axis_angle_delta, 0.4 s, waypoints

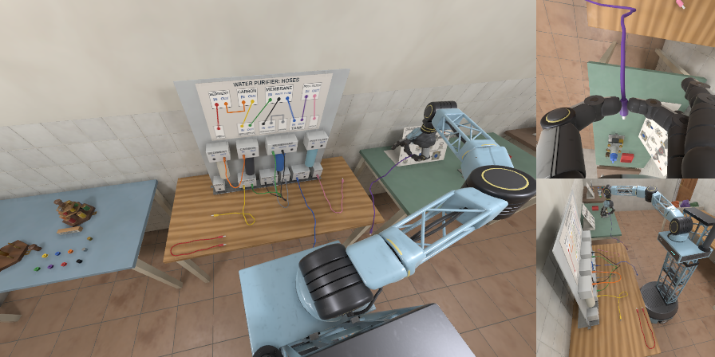R 505 -787 1205, -1 -17 -98, 100 0 -1, 7, tips 0 -18 157, 30 93 177, 0 12 161, -30 93 177. Base. Head -16 50. Camera 14 181 1887, 62 -18 -77, -28 -96 0

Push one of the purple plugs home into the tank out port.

position: 0.0 0.0 0.0; gripper: 0.0; thumb: 0.0 0.9 -0.4; index: 0.0 0.0 0.0; middle: 0.0 -1.6 -0.9; ring: 0.0 0.0 0.0
